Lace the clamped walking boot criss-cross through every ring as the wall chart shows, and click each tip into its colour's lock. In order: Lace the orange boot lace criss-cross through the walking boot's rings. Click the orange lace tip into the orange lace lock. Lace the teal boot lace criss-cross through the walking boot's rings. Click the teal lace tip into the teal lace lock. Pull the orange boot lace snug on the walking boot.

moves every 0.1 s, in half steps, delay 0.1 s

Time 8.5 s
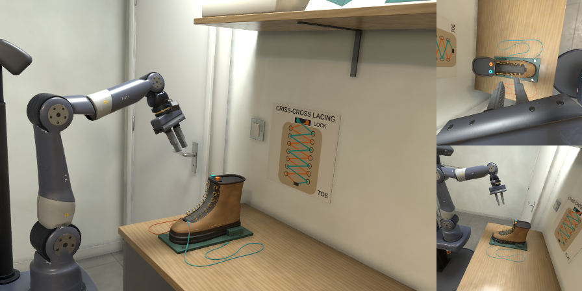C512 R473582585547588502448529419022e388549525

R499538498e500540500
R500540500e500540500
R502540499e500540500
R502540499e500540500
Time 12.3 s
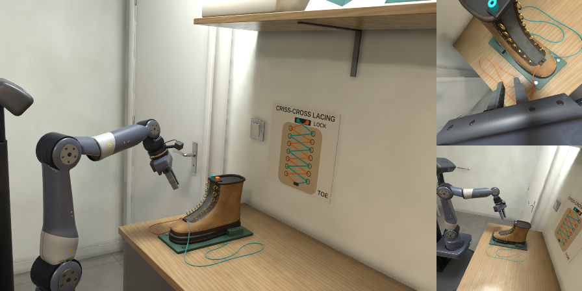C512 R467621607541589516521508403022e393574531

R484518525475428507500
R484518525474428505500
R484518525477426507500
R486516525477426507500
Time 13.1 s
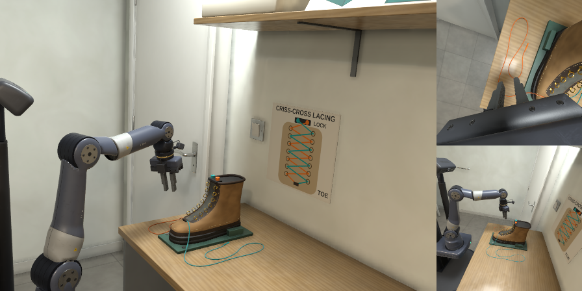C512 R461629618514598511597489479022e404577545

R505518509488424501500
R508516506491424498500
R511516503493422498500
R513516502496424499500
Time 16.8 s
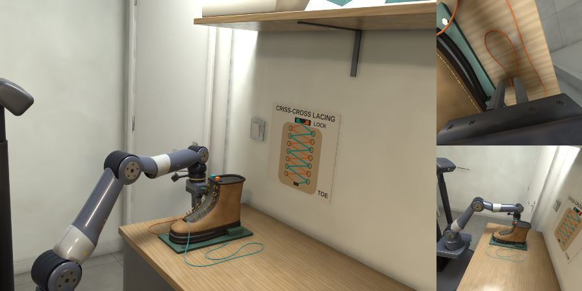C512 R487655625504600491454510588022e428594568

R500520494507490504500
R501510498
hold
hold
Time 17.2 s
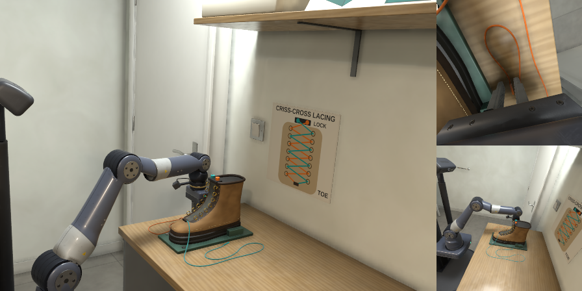C512 R488660624502600497447504585022e428593566

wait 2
R499504498500500500495
R499510498
R499512498
R499510498
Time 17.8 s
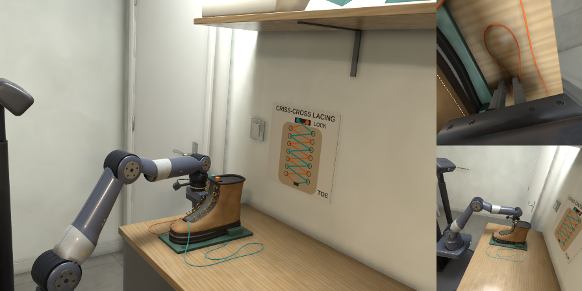C512 R488662624502600497447504585017e428593566

hold
hold
R500506500500500500483
hold
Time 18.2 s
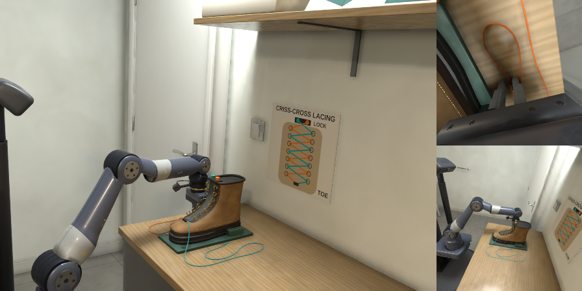C512 R488662624502600497447503585017e428593566

hold
hold
hold
hold
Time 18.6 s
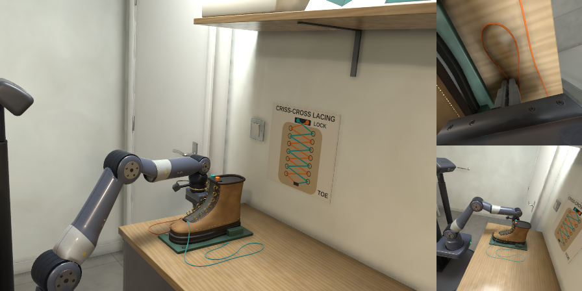C512 R487662625502600498447503585004e428593566

R494490493
R485474492500504500500
R469442488502518499500
R457416481504536499500
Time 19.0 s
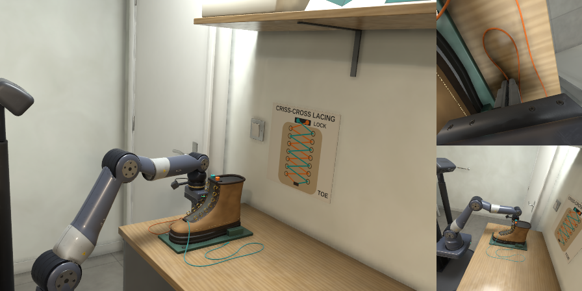C512 R484656623502600498453503588004e425590564

R452408478506550500500
R452412478506562500500
R459422481506572500500
R466430483507578502500
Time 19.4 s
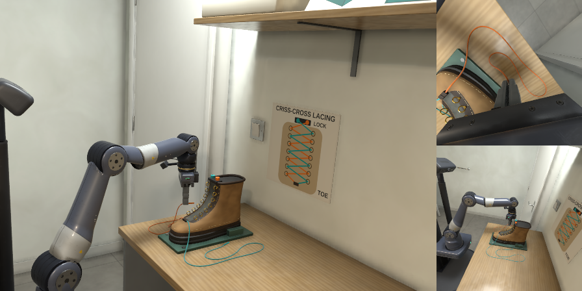C512 R474637619503600502497498600004e416583556

R473438485507586502500
R478446488506592500500
R478450490506592500500
R480450489506592500500
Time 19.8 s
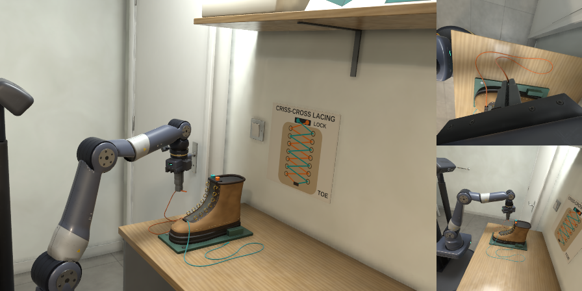C512 R469626617505600505553493584004e412581552

R482452488507594502500
R485454485509594504500
R489458482509592504500
R492460479509592504500
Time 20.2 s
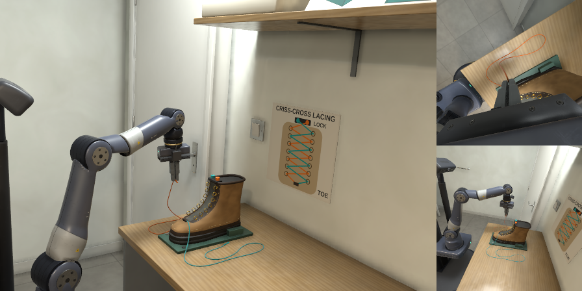C512 R465615614508599507597490520004e408579548

R496466478512594505500
R497468476512594505500
R499468473512592507500
R500470473514592506500
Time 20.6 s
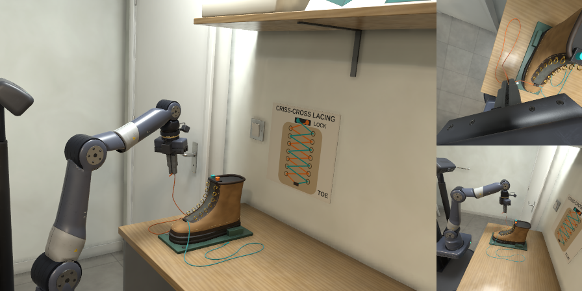C512 R464608610511599509591494459004e406578545

R500470473514592504500
R500470473513592502500
R504474470515592500500
R507478467514592498500
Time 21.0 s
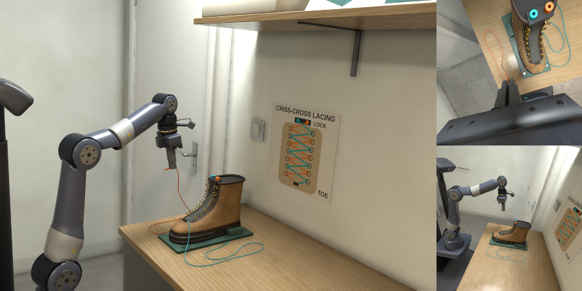C512 R465601603517598511535505406004e402576539

R512484463515592494500
R517488458514592490500
R520490455513590488500
R524492452515592485500
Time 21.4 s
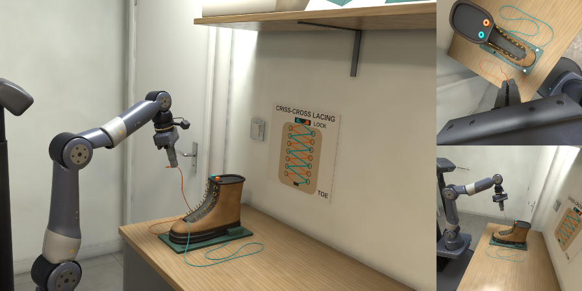C512 R467599595529596506476514404004e398575535

R524494452514592483500
R522494454513588486500
R519494463509572489500
R513496471506552492500
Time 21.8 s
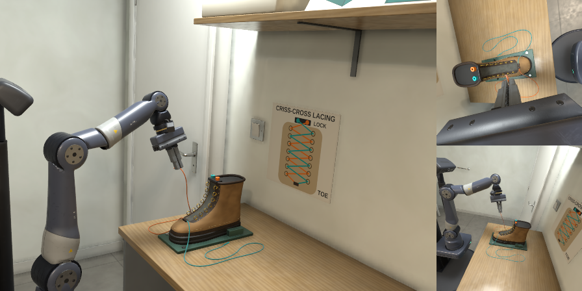C512 R473597585540591491421529446004e396575533

R506498486503526495500
R503500495501510498500
R499500498
hold
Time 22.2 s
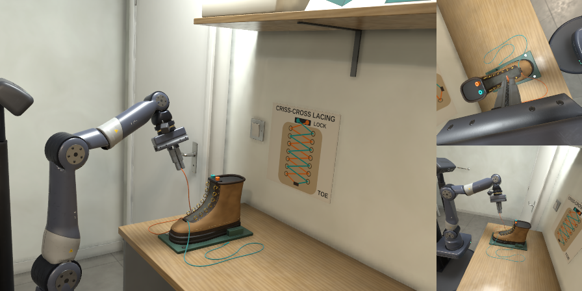C512 R473597583541590487416532457004e396575533

hold
hold
R500502500
R500512500e500514500
R499526498e500530500
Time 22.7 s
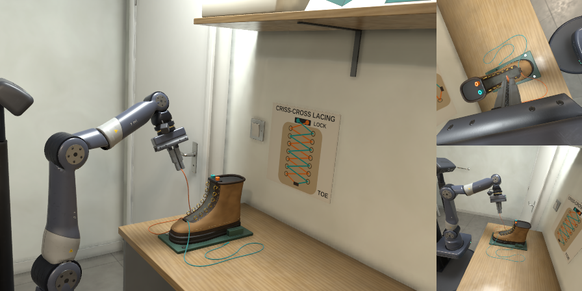C512 R473598583541590487416532456004e396575533

R501538498e500540500
R501548498e497540497
R499550498e497540497
R499542498e499540498
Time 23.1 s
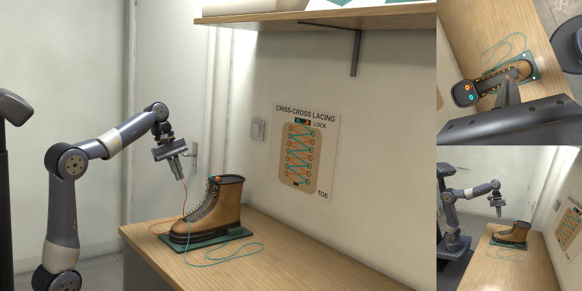C512 R473609583541590487416532456004e396584532

R500536500e501540502
R500538500e500540500
R499538498e500540500
R499538498e500540500
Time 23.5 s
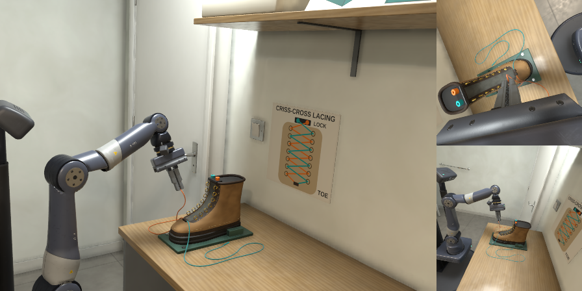C512 R473617583541590487416532456004e396593533

R499538498e500540500
R499536498e501540502
R501526498e503540503
hold
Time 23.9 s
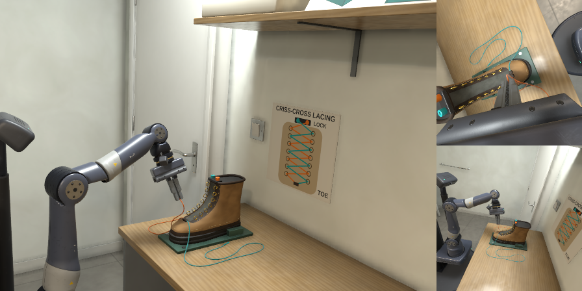C512 R473624583541590487416532456004e396600533

R500500500
hold
hold
hold
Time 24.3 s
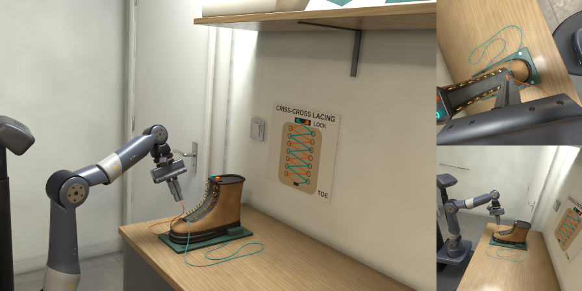C512 R473625583541590487416532456004e396603533

hold
R513510480
R528520459
R545528439
R557532430
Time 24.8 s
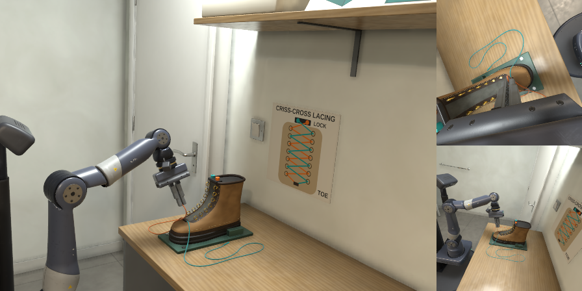C512 R479629575540591487416532456004e395602530

R557524444
R547514470
R532506501
R514500525
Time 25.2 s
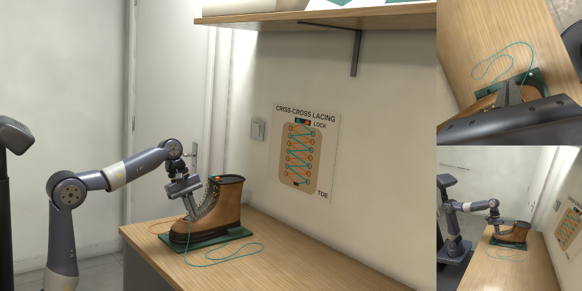C512 R488633567540591487416531456004e396603530

R494496543
R479498552
R475502549
R478508538
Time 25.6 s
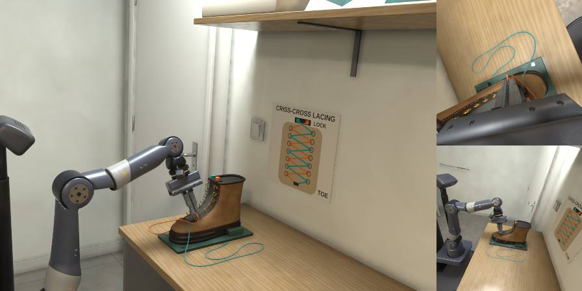C512 R486633578541590487416532456004e400603535

R489512520
R498512507
R501506502
hold
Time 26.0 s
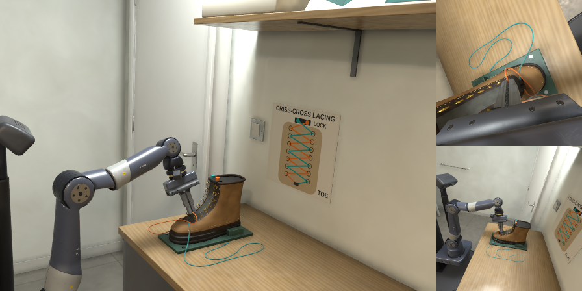C512 R485635581541590487416532456004e400603535

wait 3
R499506504502498501500
R498510509502496501500
R496508509
R495504510498500499500
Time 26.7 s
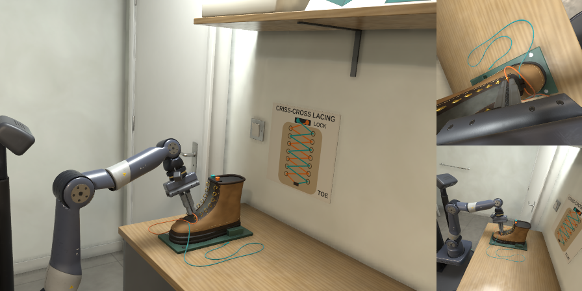C512 R485636582540591489416532455004e400603535

R495502510497500497500
R496502507497500497500
R497502503
hold
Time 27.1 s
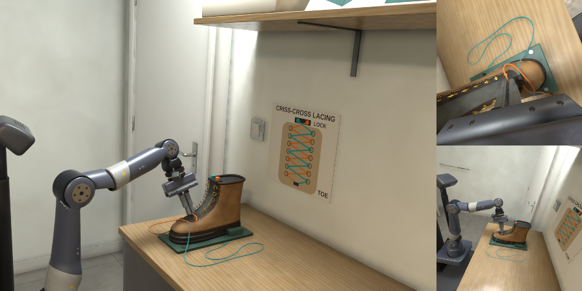C512 R483637585542590487417532455004e400603536

hold
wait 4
R502500499
hold
hold
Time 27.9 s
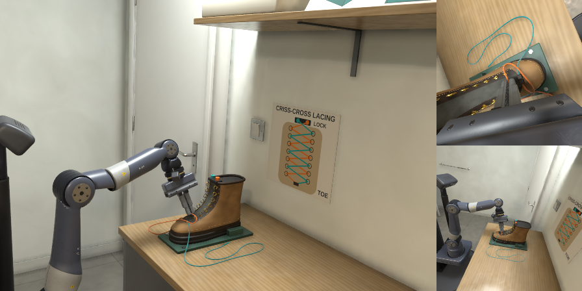C512 R483637585542590487417532455004e400603536

hold
R499504504510492507500
R500508508523484514500
R498506509525482514500
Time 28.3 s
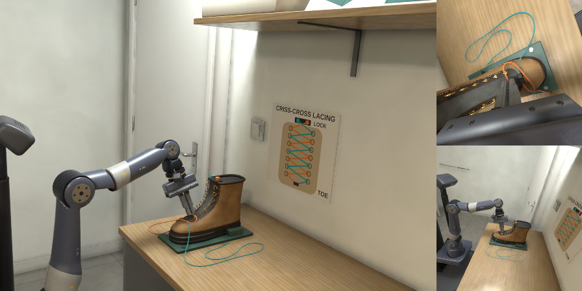C512 R484638586538593497418532452004e400603535

R498504509517484510500
R498502507510488505500
R497500505502494501510
R497500503500498500500
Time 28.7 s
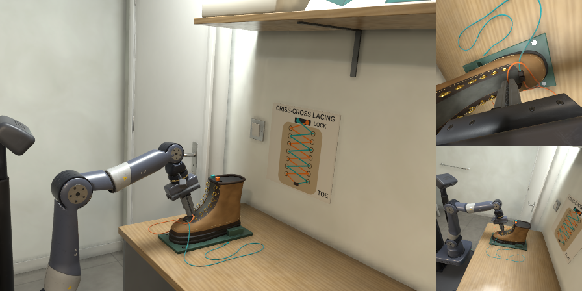C512 R483639588533594508421532448004e399603533

R500500500
hold
R499498498
R495488497
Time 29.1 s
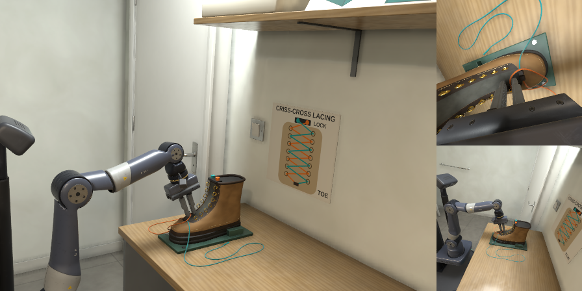C512 R483639588533594508421532448014e399603533

R491478498
R485476506499500498500
R479480514498500499506
R476490519495502497500
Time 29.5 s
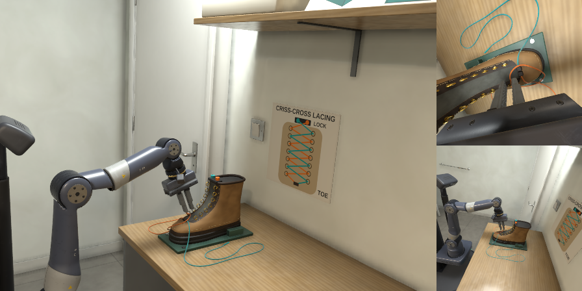C512 R481635589534594507421532448014e399603533

R478500523493502496500
R487502514495502497500
R497502503
R499500498
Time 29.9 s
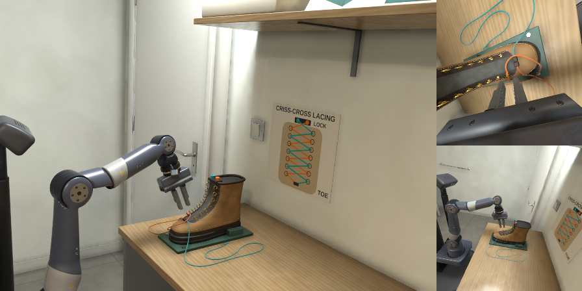C512 R477634593536593503421532448020e398603535

hold
hold
hold
R501508502487504491495
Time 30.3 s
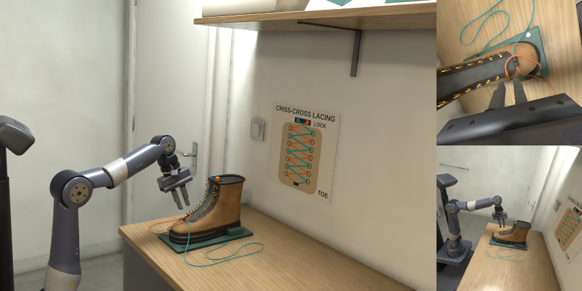C512 R477634593536593503421532448020e398603535

R504518505474510481500
R505524509466514475500
R505526509461516472500
R507524504463516473500
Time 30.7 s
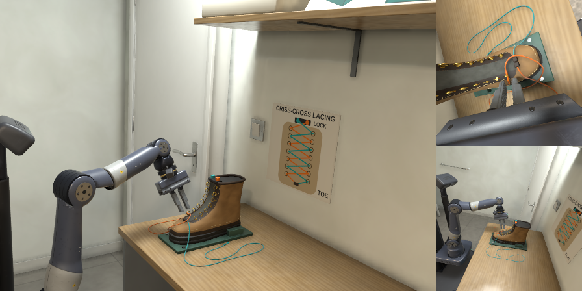C512 R478638594548586481422532447015e399604538

R510520499471512477500
R510516493479508483500
R508510491487504489485
R505504494493502496500
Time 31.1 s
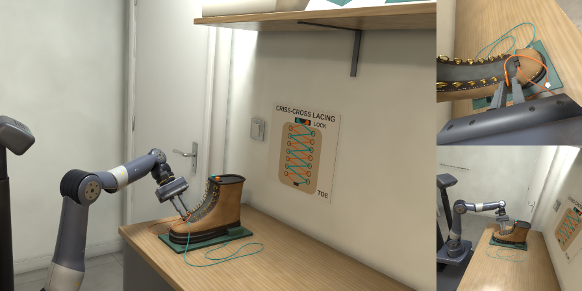C512 R479642594558570459422533447012e402605546

hold
hold
R505504496
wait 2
R501506504506500505500
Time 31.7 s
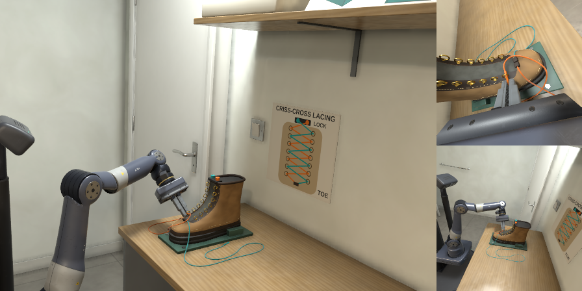C512 R480642594558570458422533446003e402605547

R494508514510498514500
R483512528516496527500
R474516539523494537500
R469518544527492542500
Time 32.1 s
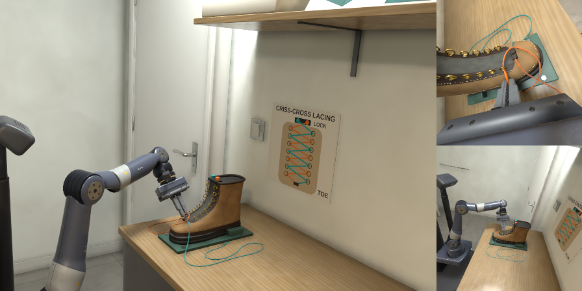C512 R477644599549580466419527448003e403606548

R467518545527492544500
R469522544527492542500
R470528540524494541500
R473532535521494536500
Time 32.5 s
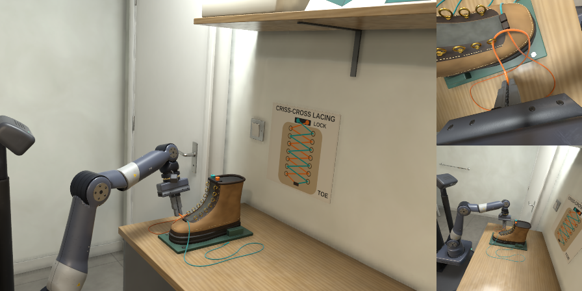C512 R470650610518598488416509446003e409608551

R479536529518496528500
R482540524514498521500
R487540518510498514500
R491528511504498507500
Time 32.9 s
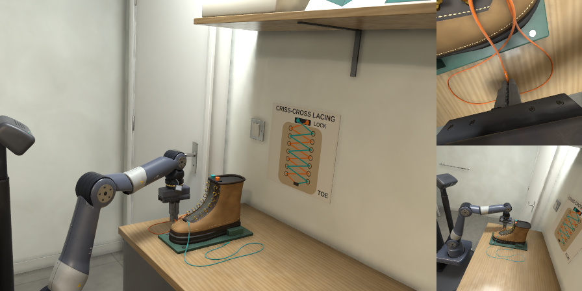C512 R466658615502600498416501445003e411609552

R495514504501498504519
R499506502
hold
R499498498
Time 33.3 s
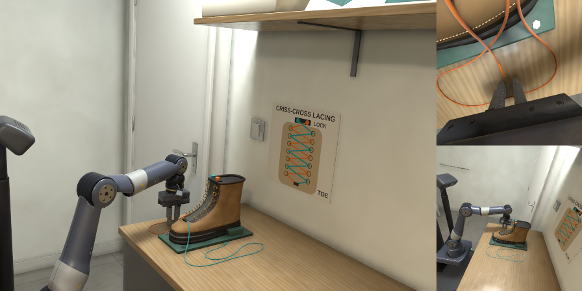C512 R465662617499600500417499444022e412609553

R499498496
R505498488
R513496480
R519496472
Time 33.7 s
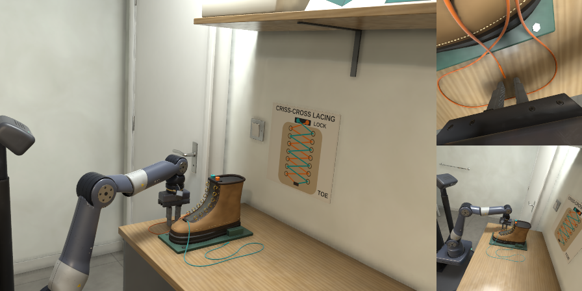C512 R466661615500600500417500444022e411609552

R522496469
R519496472
R514496475
R508496485
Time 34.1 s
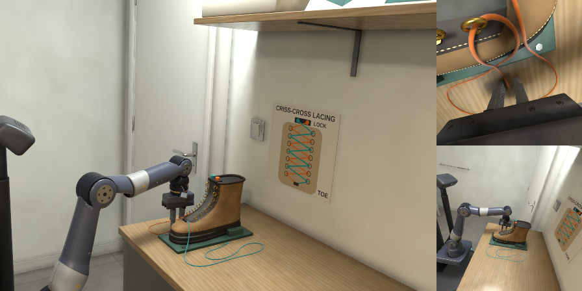C512 R470661609499600500417499444022e412608550

hold
hold
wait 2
R507504496502500499495
R514510492502498499500
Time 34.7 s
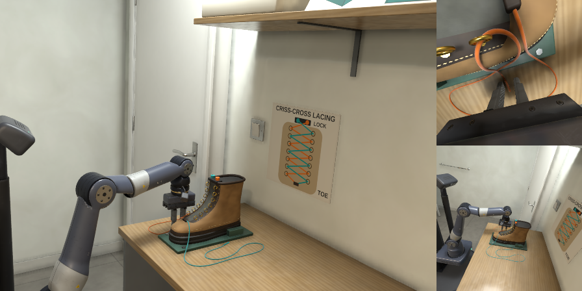C512 R471661608500600500417500444022e412608549

R512512492
R507512496
R503506497
R503506497498500501483
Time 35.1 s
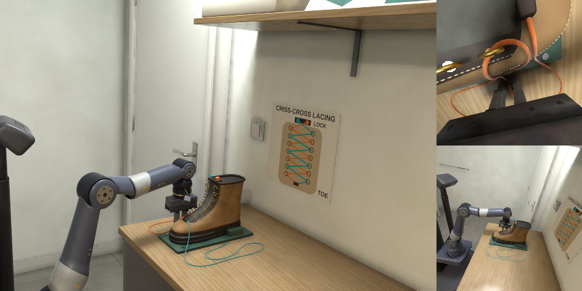C512 R473662607500600501418500443017e413608549

hold
hold
R499506496500500500500
hold
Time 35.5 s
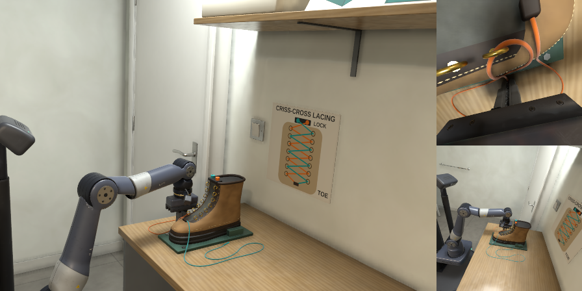C512 R473662607500600500418500443004e413608549

hold
R497496497498496501500
R494480495499490498500
R490450493500474494500
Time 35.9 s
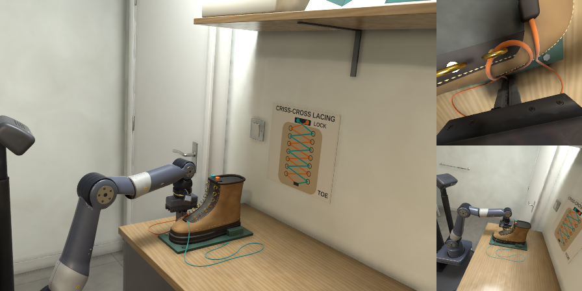C512 R473662607500600500419500441004e412608549

R482426488499456490500
R478416488498444486500
R477414486498438486500
R482422487496436487500
